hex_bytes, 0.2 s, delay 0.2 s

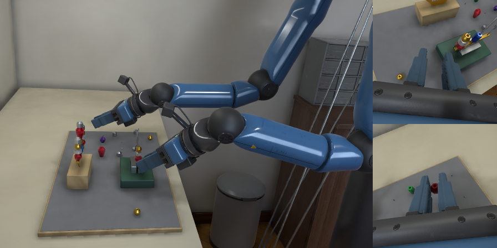R -235 431 1077, -87 49 9, 10 0 99, 16. L -54 403 776, -72 61 32, 41 0 91, 28. Camera 514, 3 36 93, 100 -9 0

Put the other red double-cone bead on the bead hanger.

7C16926028AD7FF7A1FEE7316FB81A7DE79C81DB45
